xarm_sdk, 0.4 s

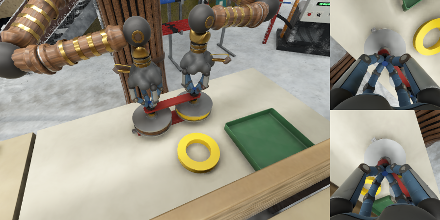R 530 -102 159, 0 0 -100, -20 98 0, 13, tips 0 -17 178, 16 0 178, 0 17 178, -17 0 179. L 532 108 159, 0 0 -100, 98 20 0, 14, tips 0 16 179, 17 0 179, 0 -17 179, -16 0 179. Base. Camera 1025 -192 627, -66 21 -73, 36 93 -6
right.set_servo_cartesian([530.4, -101.8, 159.0, -180.0, 0.2, -168.5])
right.set_gripper_position(59)
right.move_thumb(0.0, -16.5, 178.4)
right.move_index(16.4, 0.2, 178.3)
right.move_middle(0.2, 16.6, 178.4)
right.move_ring(-16.7, 0.3, 178.8)
left.set_servo_cartesian([532.0, 108.2, 159.1, -180.0, -0.1, 101.8])
left.set_gripper_position(59)
left.move_thumb(0.0, 16.3, 178.5)
left.move_index(16.6, 0.0, 178.8)
left.move_middle(-0.3, -16.9, 178.5)
left.move_ring(-16.4, 0.2, 178.7)
base.move(0.0, 0.0, 0.0)

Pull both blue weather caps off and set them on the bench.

right.set_servo_cartesian([530.1, -101.9, 164.7, -180.0, 0.0, -168.5])
right.set_gripper_position(0)
right.move_thumb(0.0, -0.6, 169.0)
right.move_index(-6.8, 0.2, 163.6)
right.move_middle(-0.7, -7.7, 163.8)
right.move_ring(7.8, 0.4, 163.1)
left.set_servo_cartesian([532.7, 108.3, 164.5, -179.9, -0.1, 101.7])
left.set_gripper_position(1)
left.move_thumb(0.0, -1.4, 167.7)
left.move_index(-10.8, 0.1, 161.3)
left.move_middle(-0.3, 9.9, 161.6)
left.move_ring(10.4, 0.2, 161.7)
base.move(0.1, 0.0, 0.0)
